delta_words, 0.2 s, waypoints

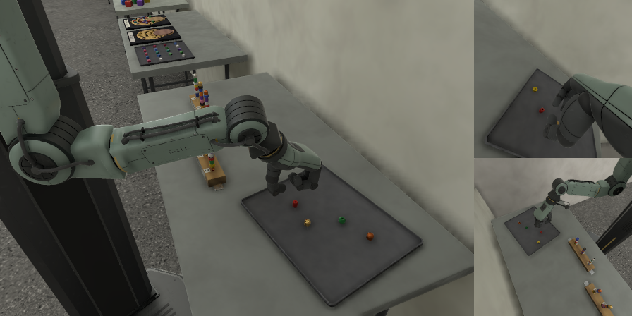R 108 514 543, -1 100 0, 90 1 44, 10, tips 22 36 129, 23 77 130, 8 53 89, -13 48 79. Base. Camera 594, -2 61 79, 100 3 0

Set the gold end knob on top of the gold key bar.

R right 26 down 24 near 30 ccw 1 close 1t500500499i500500500m500500499r500500500 B500500500
